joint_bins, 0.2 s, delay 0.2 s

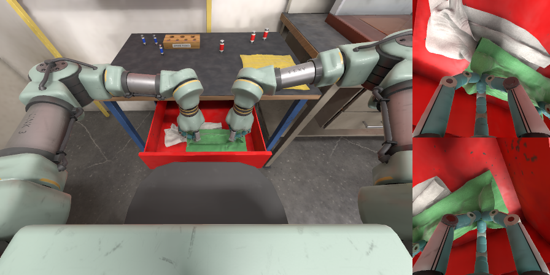R joints 102 30 -112 117 -114 85 31, 436 -121 712, 2 0 -100, -86 -50 -1, 3, tips 0 -9 144, 7 5 143, -8 6 143. L joints 89 23 -96 112 -126 101 29, 434 46 711, 2 0 -100, 87 -50 2, 0, tips 0 7 144, 10 -6 144, -5 -3 143. Torso joints 161. Base. Head 0 55. Camera 106 -9 1186, 56 1 -83, 0 -100 -1

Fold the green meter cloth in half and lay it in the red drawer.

131 128 128 129 119 127 132 0 128 128 128 128 128 128 128 128 128 132 128 127 128 121 126 130 0 128 128 128 128 128 128 128 128 128 128 128 128 128 128 128
